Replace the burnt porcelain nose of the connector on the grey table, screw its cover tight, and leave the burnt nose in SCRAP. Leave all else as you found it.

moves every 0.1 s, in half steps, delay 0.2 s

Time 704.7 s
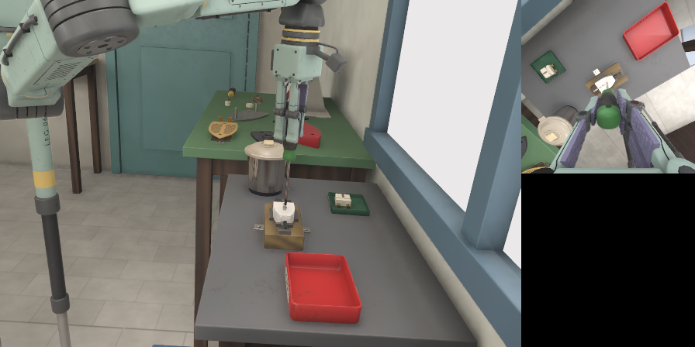C521 R516554444500600500428500431028e450508384

R497500501500554500500
hold
R500500500500504500500
hold
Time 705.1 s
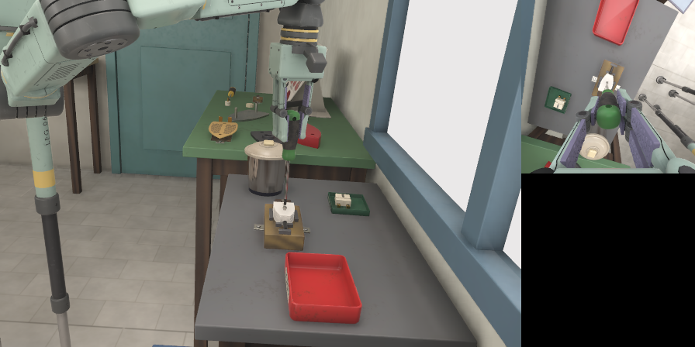C521 R516554444500600500406500466028e450508384

hold
R500502500
R500504500
R500508500
R500508500
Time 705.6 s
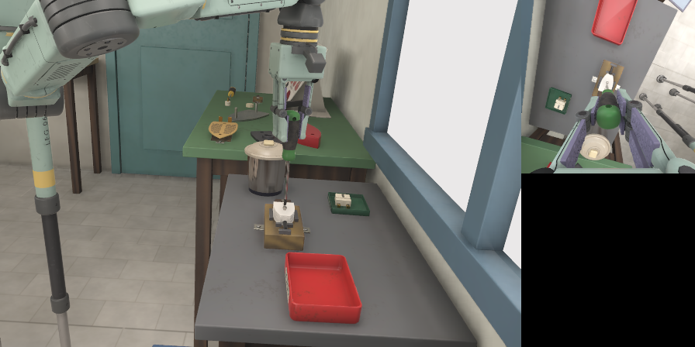C521 R516555444500600500406500467028e450508384

R500506500
hold
hold
R501502498500466500500
R503502499500430500500
